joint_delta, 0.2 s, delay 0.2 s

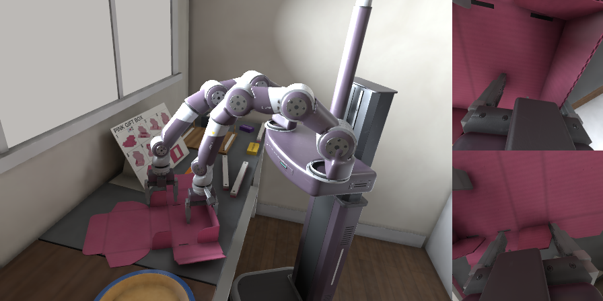R joints -9 63 25 52 3 40 -85, 557 -104 837, 0 4 -100, 100 2 0, 94. L joints -28 53 30 80 -5 19 -57, 417 9 815, 0 3 -100, -100 -1 0, 87. Torso joints 781. Base. Camera 570 876 1529, -23 -87 -44, -97 23 7

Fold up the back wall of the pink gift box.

R497393544590502473500500 L502521491485519526476499 B500500500
